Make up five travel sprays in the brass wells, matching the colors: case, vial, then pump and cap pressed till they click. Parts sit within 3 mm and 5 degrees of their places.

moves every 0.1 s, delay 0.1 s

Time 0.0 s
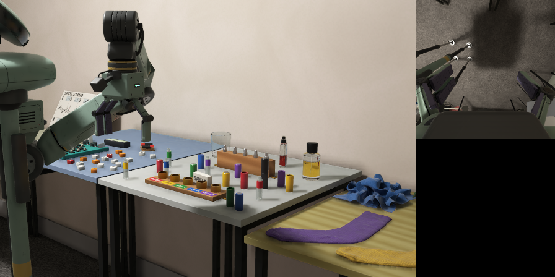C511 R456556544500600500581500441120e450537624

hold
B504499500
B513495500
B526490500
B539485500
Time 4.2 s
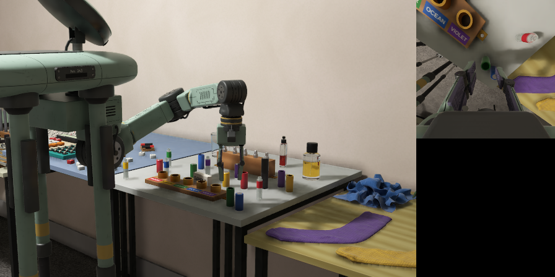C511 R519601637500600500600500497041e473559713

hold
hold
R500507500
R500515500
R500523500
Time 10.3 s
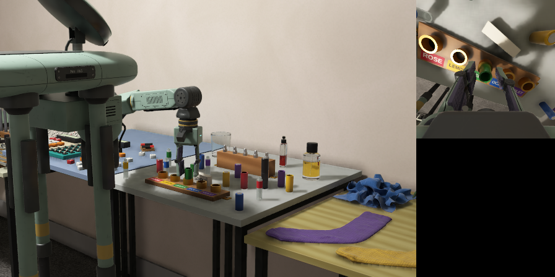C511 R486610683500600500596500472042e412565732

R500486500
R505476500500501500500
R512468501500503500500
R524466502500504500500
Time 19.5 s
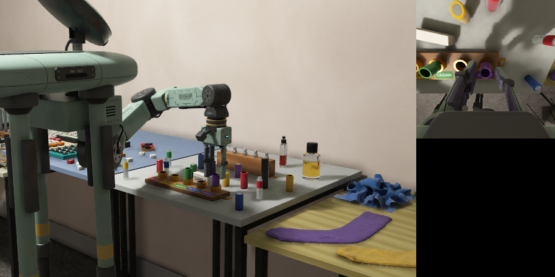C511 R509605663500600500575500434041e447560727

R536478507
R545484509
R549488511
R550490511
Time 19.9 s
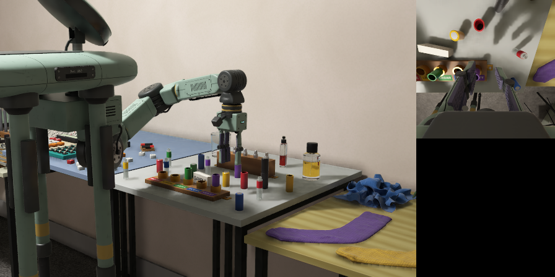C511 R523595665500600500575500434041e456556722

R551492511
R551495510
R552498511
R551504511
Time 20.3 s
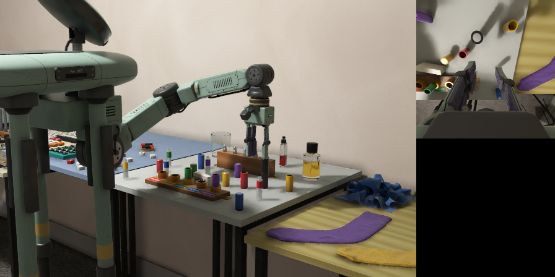C511 R545591670499600499575500434041e470555714

R549511511
R541520509
R529529506
R516529503
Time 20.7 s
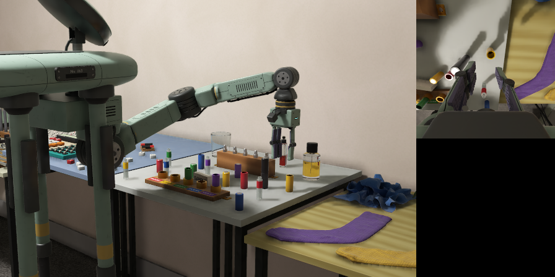C511 R565595675499600499575500434041e483558703

R507523502
R501513501
R499506500
hold
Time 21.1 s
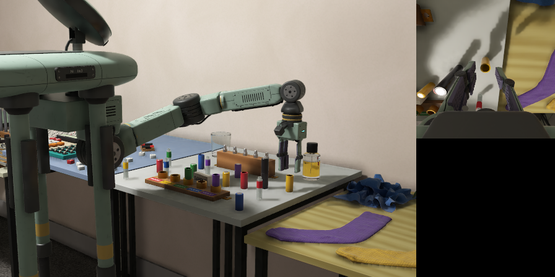C511 R569605676500600500575500434041e485562703

hold
hold
hold
R500509500
R500518500
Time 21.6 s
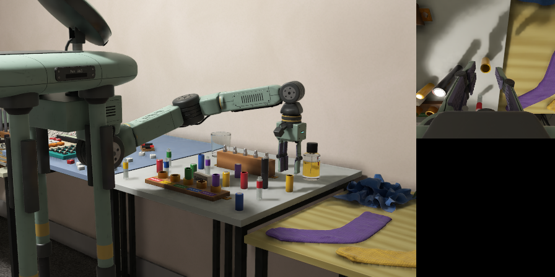C511 R569605675500600500575500434041e485562704

R500521500
R501517500
R500510500
hold
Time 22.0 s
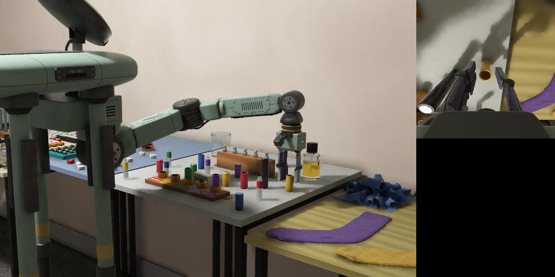C511 R569614675500600500575500434041e485566705

R500500500
hold
hold
R500500500500500500460
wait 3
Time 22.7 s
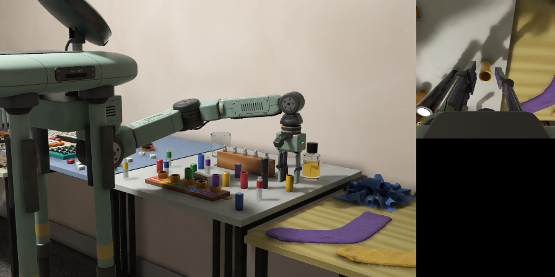C511 R569614676500600500575500434036e485567705

hold
hold
hold
hold
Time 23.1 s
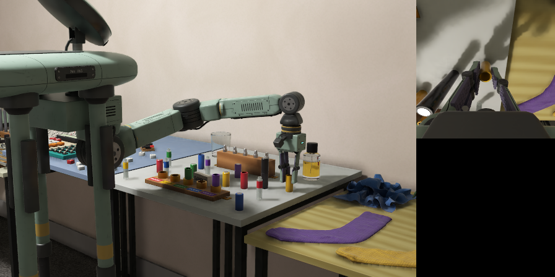C511 R569614676500600500575500434023e485567705

R500494500
R500485500
R497472500
R494459501
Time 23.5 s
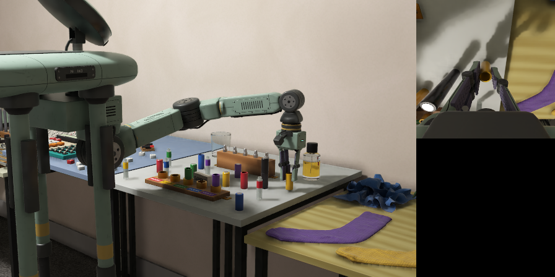C511 R569611676500600500575500434023e485565705

R488451502
R479450504
R469458506
R460466508
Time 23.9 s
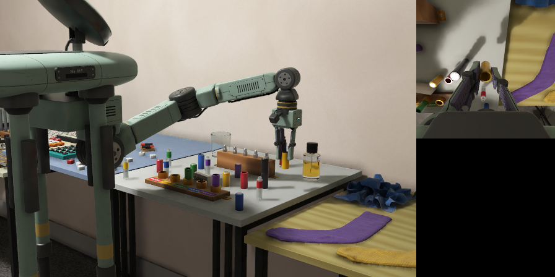C511 R564592676501600500575499434022e481556704

R453477509
R447486510
R446495510
R444502511
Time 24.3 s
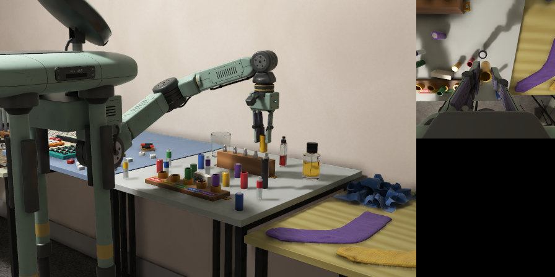C511 R545581680501600500575499434022e466550714

R444507511
R444510511
R444512510
R445514510e444501513
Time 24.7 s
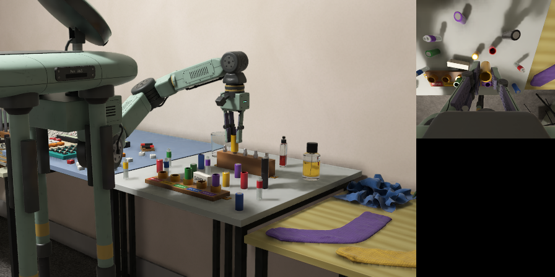C511 R521583684501600500575499434022e446552725

R447515510e441496507
R446516510e442505506
R446517510e440507502
R446519511e436506497
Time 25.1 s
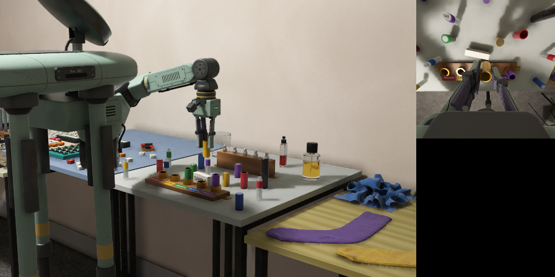C511 R498588688501600501575500434022e421554729

R451522509e443512495
R460525507e450509491
R474524505e463502490
R487518502500500501500e482500494
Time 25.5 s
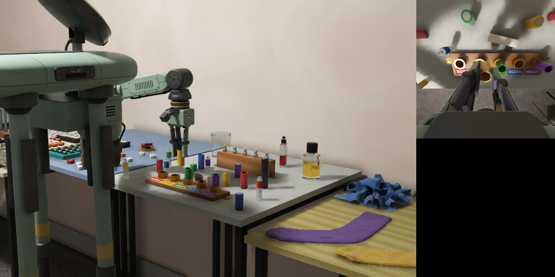C511 R477598692501600500575499434022e396558727

R497512500
R500506500
hold
hold
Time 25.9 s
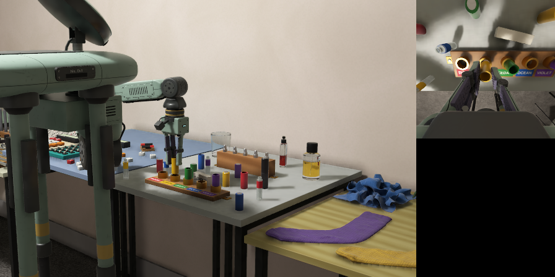C511 R474603693500600500575500434022e391558725

hold
hold
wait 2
R500504500
R500508500501500499500
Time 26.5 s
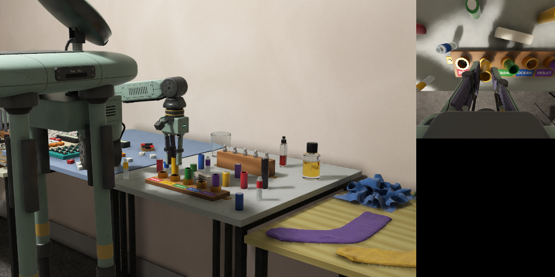C511 R474603693500600500575500434022e391558725

R500510500500500500500
R500510500
R500511500
R500510500
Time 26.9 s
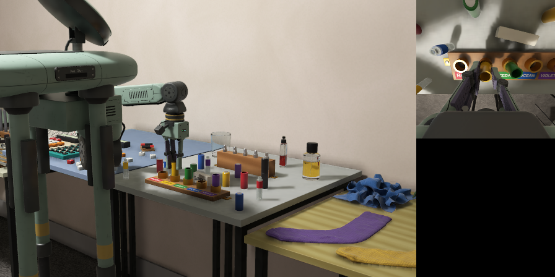C511 R474608693500600500575500434022e391560726

R500506500
hold
hold
R500500500500500500518
hold
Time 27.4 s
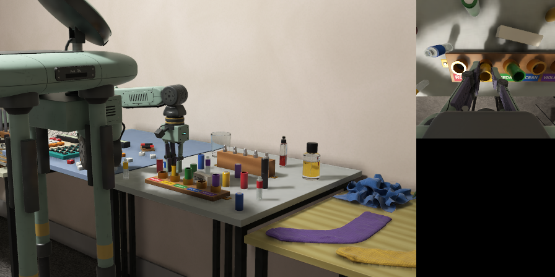C511 R474610693500600500575500434022e391561726

hold
hold
hold
hold
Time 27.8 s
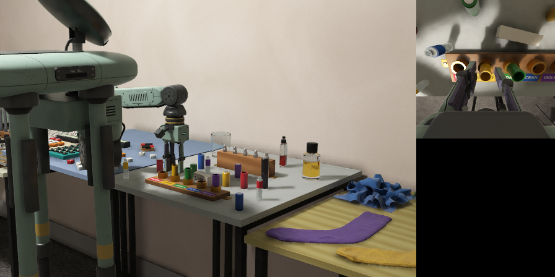C511 R474610693500600500575500434041e391561726

R500499500
R500490500
R501481502
R504477509
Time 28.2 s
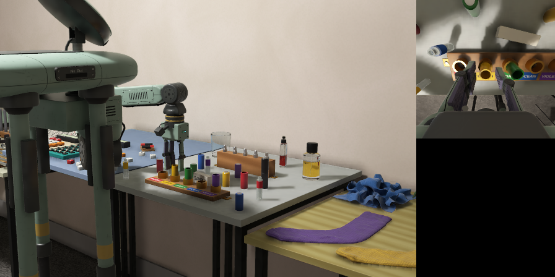C511 R474607693500600500575500434041e391561726

R507480519
R512485534
R516490546e507500502
R518495551
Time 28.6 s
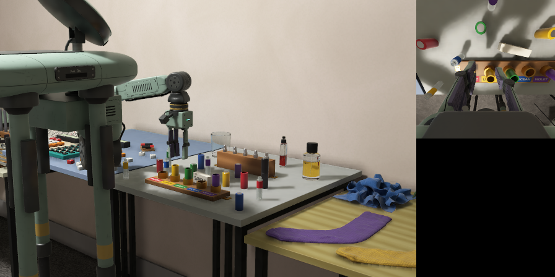C511 R478599704500600500575500434041e393559726

R520497553e511493501
R520499554e512487499
R519500554e515491501
R519502554e519501505
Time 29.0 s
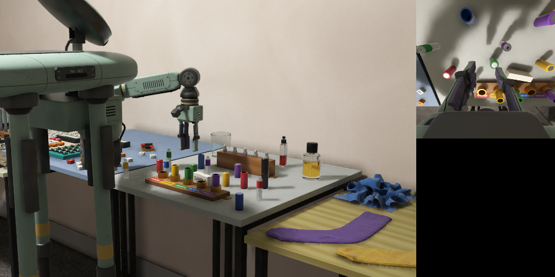C511 R486598726500600499575500434041e397557727

R519504553
R517508547
R514512539
R509515524
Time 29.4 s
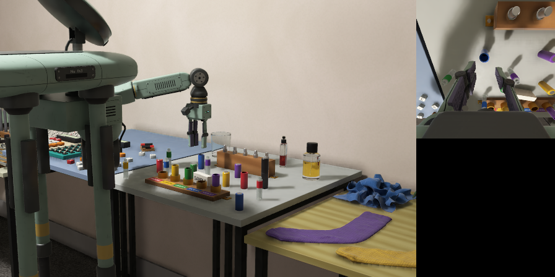C511 R494600748500600499575500434041e407558729

R504515509
R501509501
hold
hold
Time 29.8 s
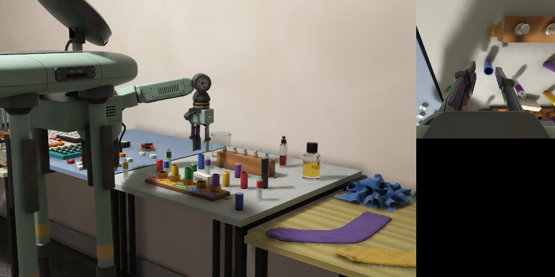C511 R495605752500600500575500434041e409561730

hold
hold
R500508496
R501517491
R501521493
